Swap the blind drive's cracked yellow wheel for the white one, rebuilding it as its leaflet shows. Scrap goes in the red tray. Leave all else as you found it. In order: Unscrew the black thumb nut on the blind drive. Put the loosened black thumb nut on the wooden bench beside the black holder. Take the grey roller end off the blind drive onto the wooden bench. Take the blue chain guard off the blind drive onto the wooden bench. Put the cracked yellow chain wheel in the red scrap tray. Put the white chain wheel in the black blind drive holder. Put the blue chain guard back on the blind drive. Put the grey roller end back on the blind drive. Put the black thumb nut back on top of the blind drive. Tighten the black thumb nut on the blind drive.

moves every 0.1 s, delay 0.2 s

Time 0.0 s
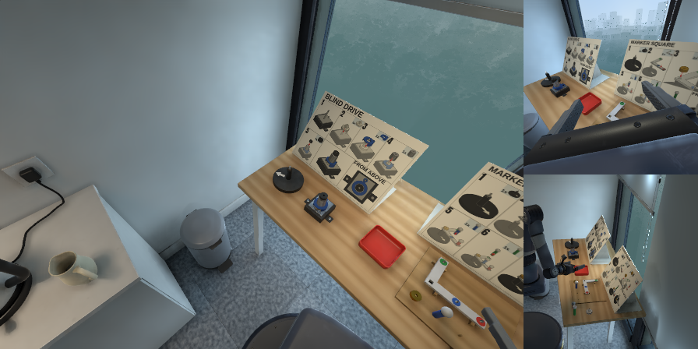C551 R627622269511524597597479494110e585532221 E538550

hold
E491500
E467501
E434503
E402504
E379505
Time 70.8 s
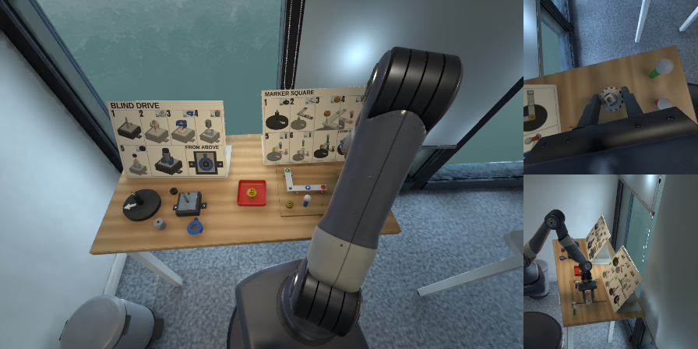C553 R592661366547588510521500402041e548539314 E486552

R444495495500486500500
R443497495500486501500
R443497495500486501500
R444497495500486501500
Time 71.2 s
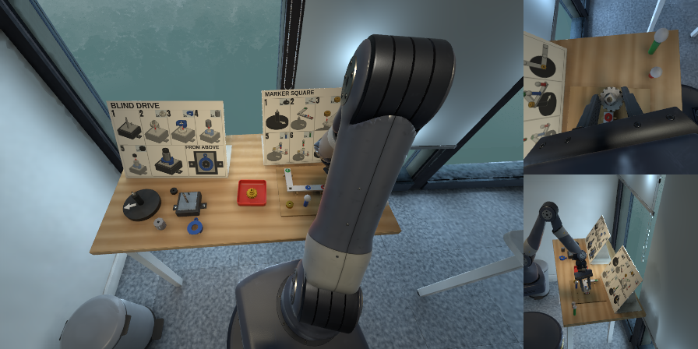C553 R568657363544587520541500409041e537534307 E486552

R444497495500486500500
R443497495500486500500
R443498495499486501500
R443498495499486501500
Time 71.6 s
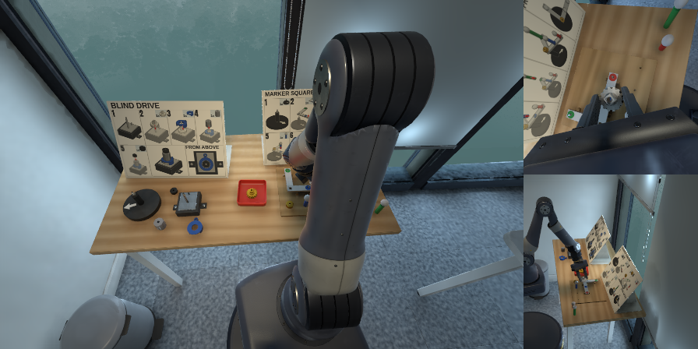C553 R544656361540587529559500419041e527531301 E486552

R443497495500485501500
R443497495500485501500
R442497495500486501500
R442497495500486501500
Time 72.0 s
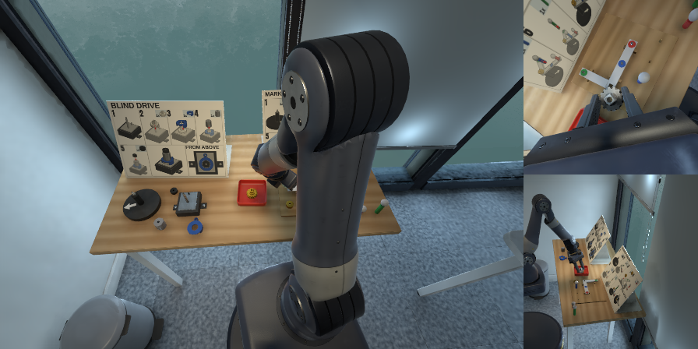C553 R519654359532587537575500434041e519531296 E486552

R442496495499486501500
R442496496499485501500
R443497495500485501500
R442497494500486501500
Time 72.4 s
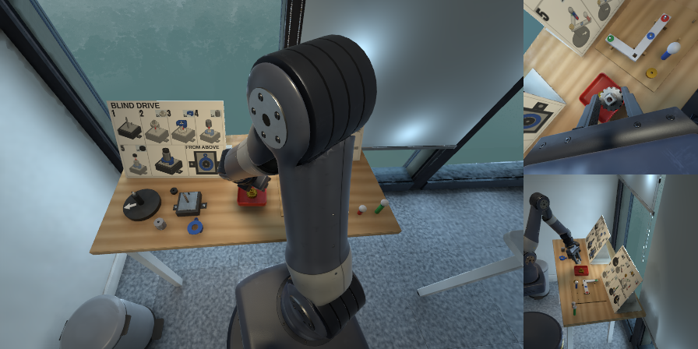C553 R494652356524588542588499452041e511531294 E486552

R443496495500486501500
R443496495500486500500
R443496494500486500500
R443497494500486501500
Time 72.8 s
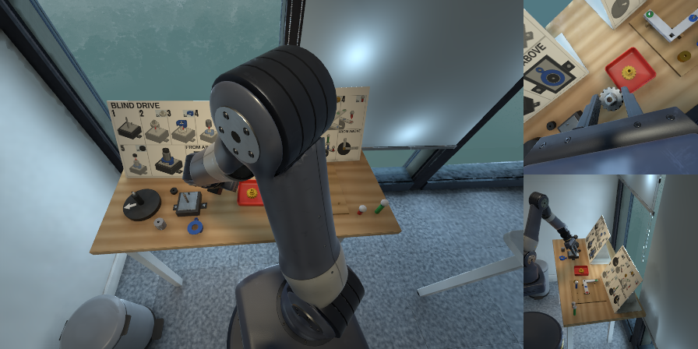C553 R469651354514587546596500472041e502534292 E486552

R445496495500486501500
R448497495500486501500
R457502495500489501500
R468507496500492501500
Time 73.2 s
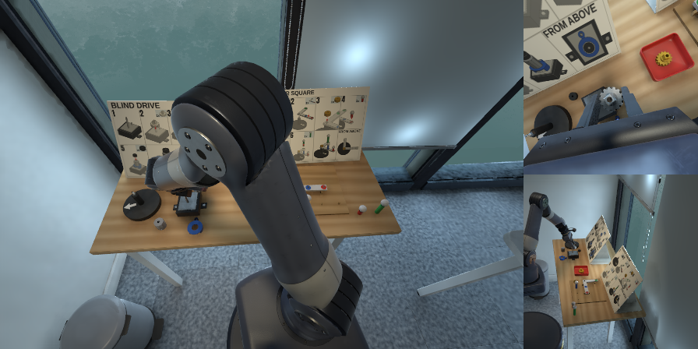C553 R445650351504587548600500492041e493537292 E486552

R482511498500495500500
R494512500
R499508500
hold
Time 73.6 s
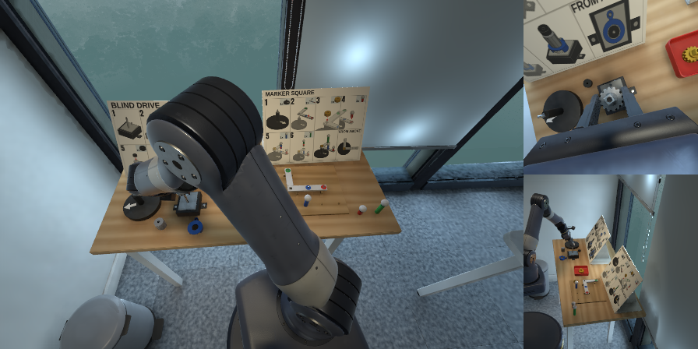C553 R435654350500588548600500500041e487541293 E486552

hold
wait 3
R502499500
hold
hold
